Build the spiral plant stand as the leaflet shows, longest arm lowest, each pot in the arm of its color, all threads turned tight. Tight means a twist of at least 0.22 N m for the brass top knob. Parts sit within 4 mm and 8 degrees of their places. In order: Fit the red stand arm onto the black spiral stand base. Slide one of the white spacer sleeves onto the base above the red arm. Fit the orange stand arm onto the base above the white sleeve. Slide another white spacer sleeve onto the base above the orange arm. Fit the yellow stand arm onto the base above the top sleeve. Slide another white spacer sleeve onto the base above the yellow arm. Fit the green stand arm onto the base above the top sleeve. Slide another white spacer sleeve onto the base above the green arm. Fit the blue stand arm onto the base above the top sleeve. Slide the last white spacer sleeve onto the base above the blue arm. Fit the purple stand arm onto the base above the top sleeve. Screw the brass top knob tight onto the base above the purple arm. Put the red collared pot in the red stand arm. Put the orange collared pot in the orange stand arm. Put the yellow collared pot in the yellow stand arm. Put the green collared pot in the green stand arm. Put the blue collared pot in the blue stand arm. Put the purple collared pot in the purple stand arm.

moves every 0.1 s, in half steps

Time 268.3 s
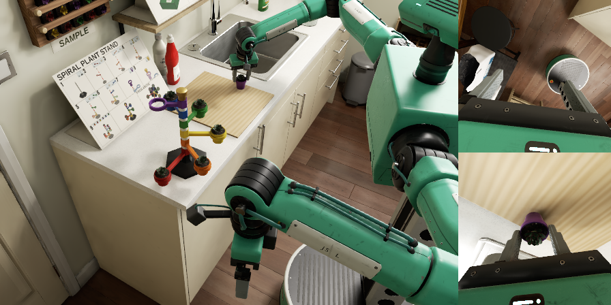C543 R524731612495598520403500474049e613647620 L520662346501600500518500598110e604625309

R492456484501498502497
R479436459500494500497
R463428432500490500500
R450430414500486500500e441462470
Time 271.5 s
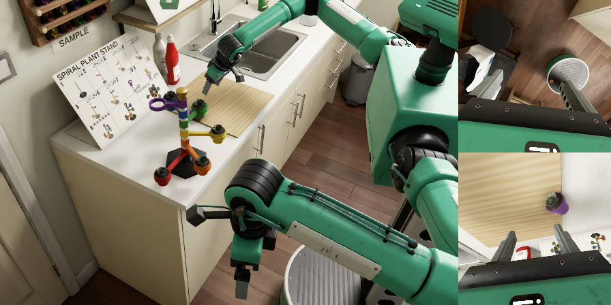C543 R492715565463591521451500413068e585638605 L520663346501600500518500598110e604625309

R459564455514412533500e503536509
R463556456509420533500
R475540466502440525500
R486524479500462517500
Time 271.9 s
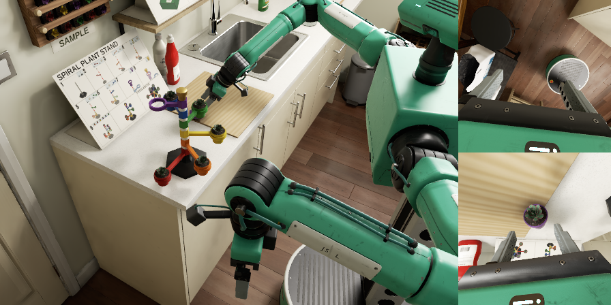C543 R485726557441580501499500400068e587646607 L520662346501600500518500598110e604625309

R493510492499482509500
hold
hold
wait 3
R503500503
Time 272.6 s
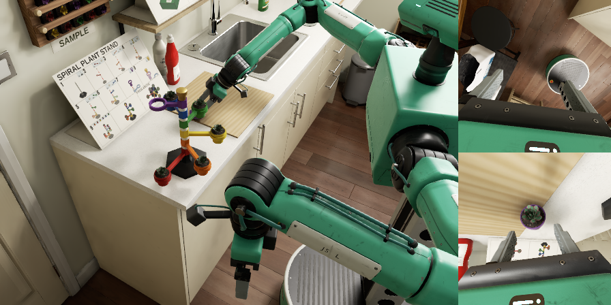C543 R484727556439579498504500400068e587647608 L520662346501600500518500598110e604625309

hold
R503498503
hold
hold
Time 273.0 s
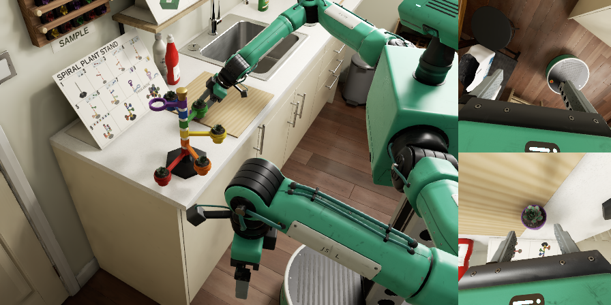C543 R484727556439579498504500400068e588647608 L520662346501600500518500598110e604625309

R503508501499498498500
R502520499500498494500
R502536499501498491500
R502542499502498493500
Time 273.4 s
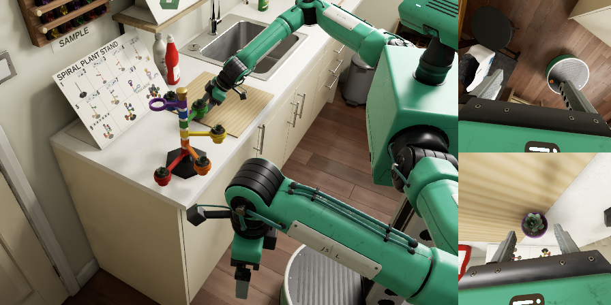C543 R484733556442582497506500400068e586648607 L520662346501600500518500598110e604625309

R502536499501498496500
R504524501
R503510501
R503502501
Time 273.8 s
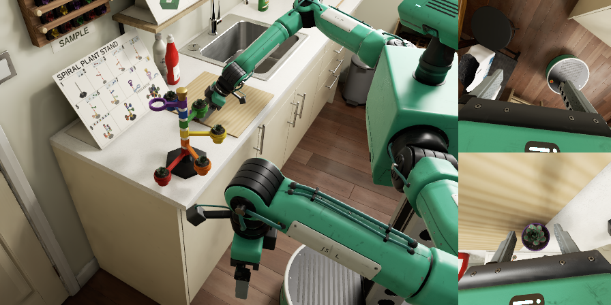C543 R484737556444582497506500400068e584651606 L520662346501600500518500598110e604625309

hold
hold
R503498501500500500479
hold
hold
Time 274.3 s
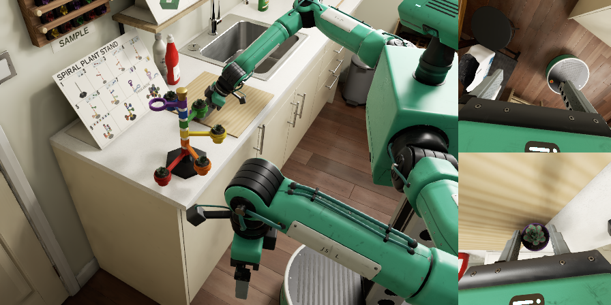C543 R484737556444583497506500400049e584651606 L520662346501600500518500598110e604625309

R503498501498500501497
hold
hold
R503490501
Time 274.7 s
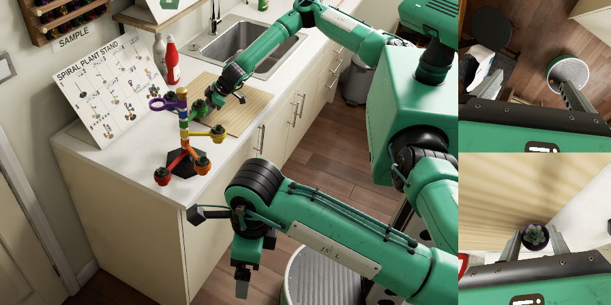C543 R484737556444582496506500400049e584651606 L520662346501600500518500598110e604625309

R502476499
R501452497501504497500e499470496
R499426492501510491500e492452488
R496402482500520483500e478440474
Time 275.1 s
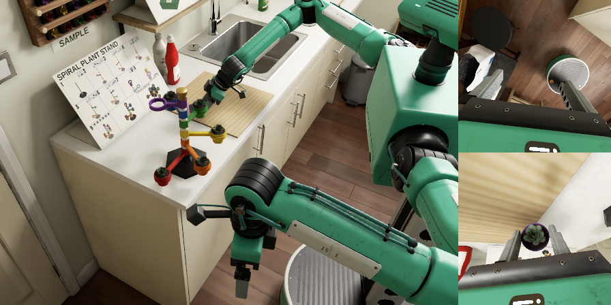C543 R484728555446584498503500400049e584645605 L520662346501600500518500598110e604625309

R493390475500528477500
R491386469498534471500
R492388465494540466500
R490386461491544463500
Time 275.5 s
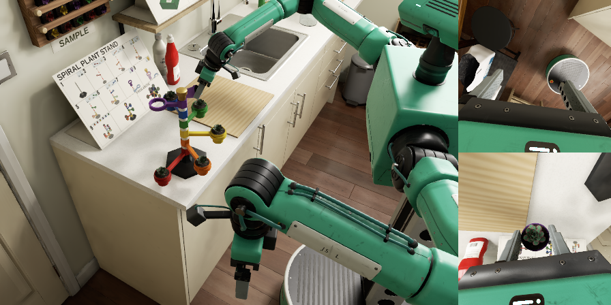C543 R482705549465593507479499402049e577632596 L520662346501600500518500598110e604625309

R490386455489546462500
R490390448483552459500
R488394443476558456500e439474400
R486400435467564454500e440488396
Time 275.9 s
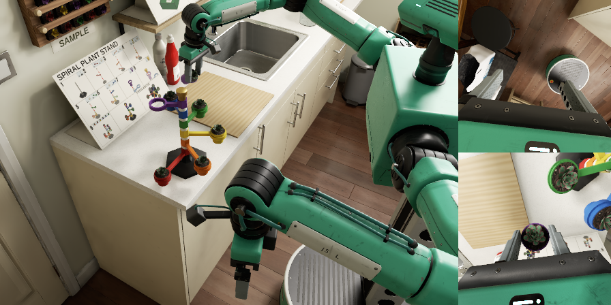C543 R479685540492600504448499414049e565624578 L520662346501600500518500598110e604625309

R483408428459568455500
R476424419452572460500
R469446413448572465500
R463468407444570473500
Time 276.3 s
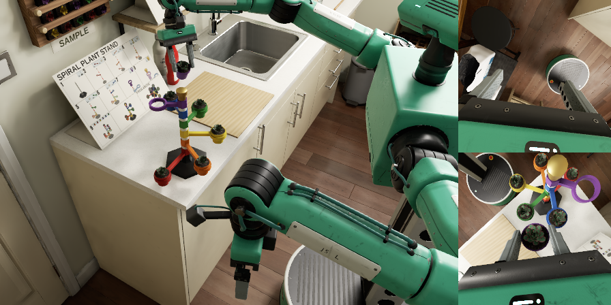C543 R473665520517592463410499456049e554628560 L520663346501600500518500598110e604625309

R459488408447566483500
R463498424456554490500
R473502448469536496500
R486504473481520500500
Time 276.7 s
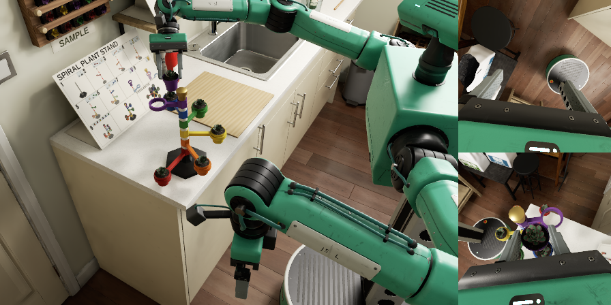C543 R465664505506575434400501491049e553635561 L520662346501600500518500598110e604625309

R497504491492510501500
hold
hold
hold
hold
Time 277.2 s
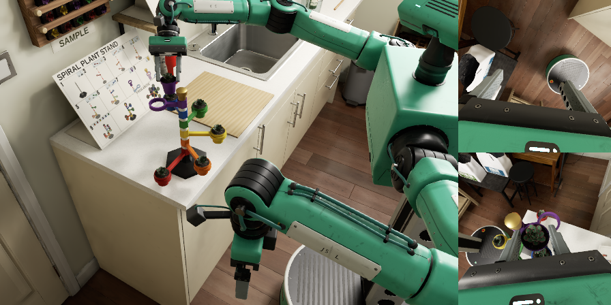C543 R464664502502571430400500498049e553637563 L520662346501600500518500598110e604625309

R494500489
R484502474
R476504456
R469506449
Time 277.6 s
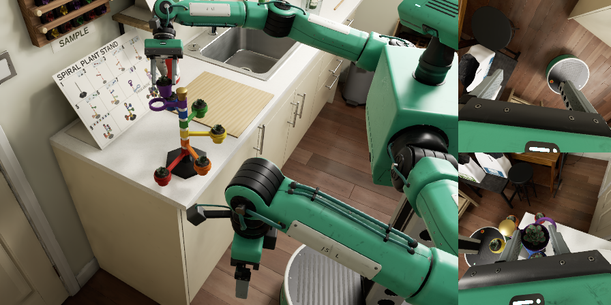C543 R461665499502571430400500498049e550637555 L520662346501600500518500598110e604625309

R475514460
R488522479
R499532496
R505540502
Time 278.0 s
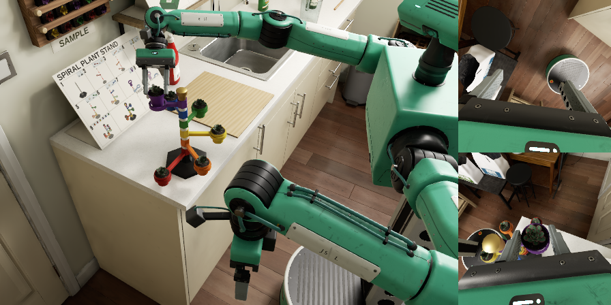C543 R456670491502571430400500498049e547641545 L520663346501600500518500598110e604625309

R506536504
R505524502
R504512501
hold
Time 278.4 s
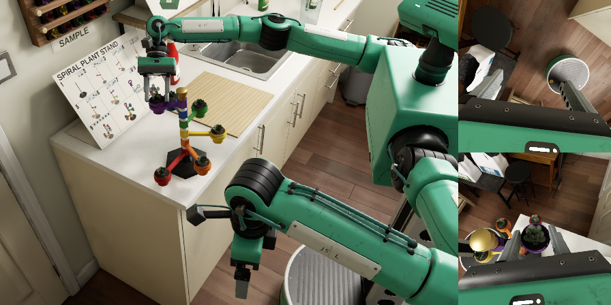C543 R456676491502571430400500498049e547644547 L520662346501600500518500598110e604625309

hold
hold
hold
hold
R507496502
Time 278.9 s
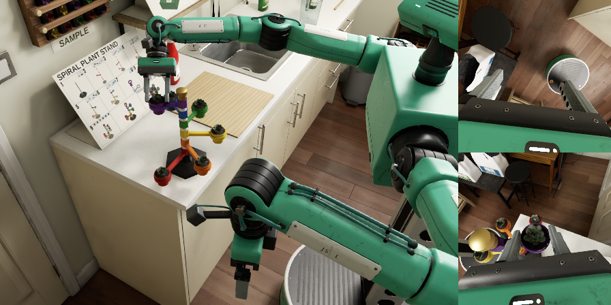C543 R456676491502571430400500498049e547644547 L520662346501600500518500598110e604625309

hold
hold
hold
R504498501500500500512
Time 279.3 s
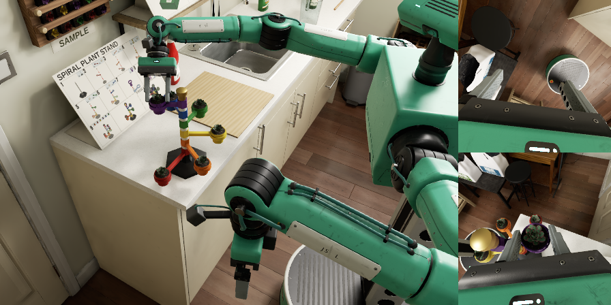C543 R456676491502571430400500498049e547644547 L520662346501600500518500598110e604625309

hold
hold
hold
R505490502
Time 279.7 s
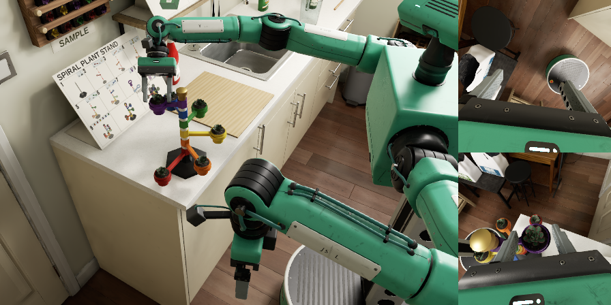C543 R456676491502571430400500498061e547644547 L520662346501600500518500598110e604625309

R505476502
R509452501
R513424502
R525408506e509448501
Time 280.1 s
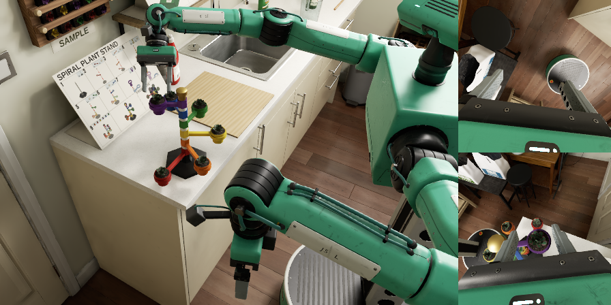C543 R457664491502571430400500498061e547639546 L520663346501600500518500598110e604625309

R545410507
R569428510
R591452512
R606476513500500500519
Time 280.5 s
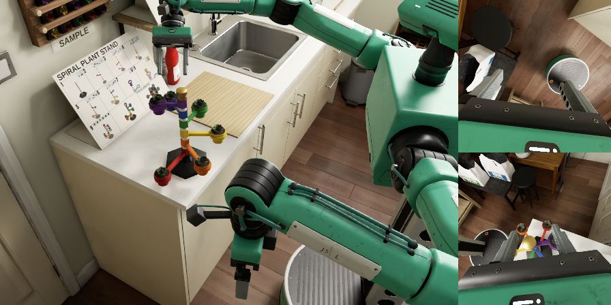C543 R469652492501572430400500498061e555628562 L520662346501600500518500598110e604625309

R619490513
R625500511e563488601
R627508512e567492593
R625510513e565496581
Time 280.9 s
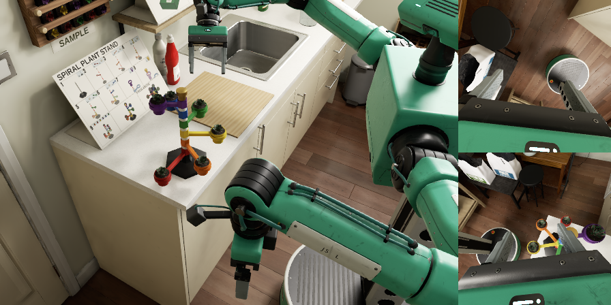C543 R497652494501572430400500498080e570625585 L520662346501600500518500598110e604625309

R625508513e566498572
R621504512e564496562
R613500513e559500553
R593498512e548502540
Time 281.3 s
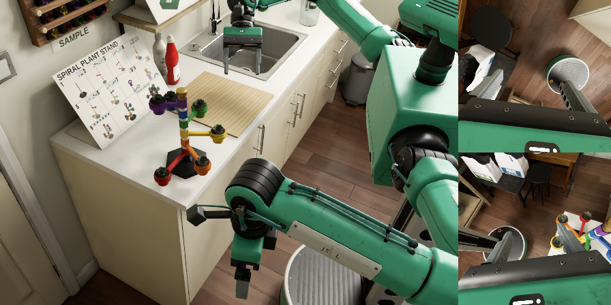C543 R521652496501572430400500498080e584624599 L520662346501600500518500598110e604625309

R564498507e533502527
R535500504e515502512
R516500503e503500503
hold
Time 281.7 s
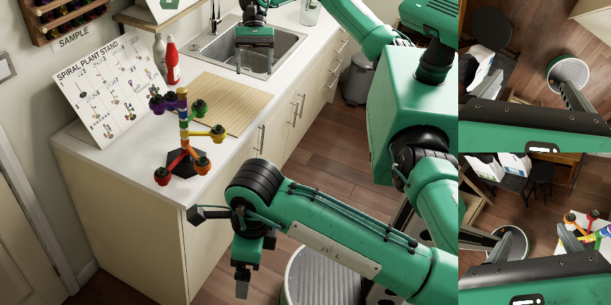C543 R528652497501572430400500498080e590624603 L520662346501600500518500598110e603625309

hold
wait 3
R501498502
hold
hold
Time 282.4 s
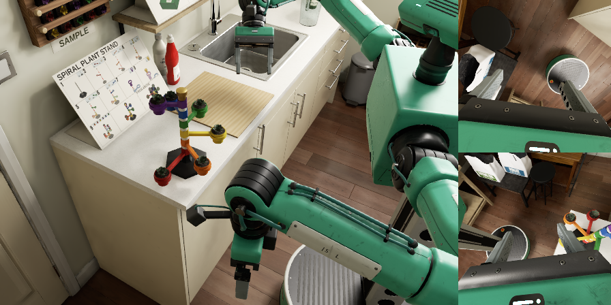C543 R528652497502572430400500498080e590624603 L520662346501600500518500598110e604625309

hold
hold
hold
hold
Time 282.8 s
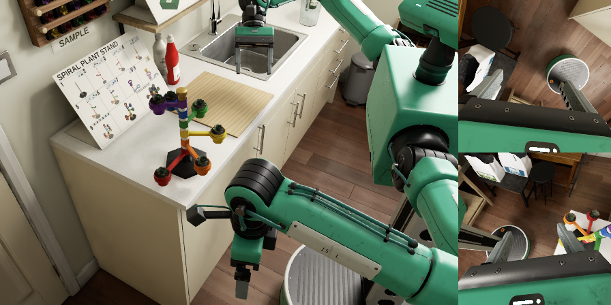C543 R528652497502572430400500498080e589624603 L520662346501600500518500598110e604625309

hold
hold
hold
hold
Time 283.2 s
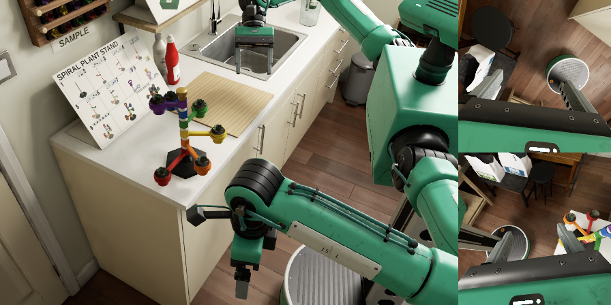C543 R528652497502572430400500498080e589624603 L520662346501600500518500598110e604625309

done
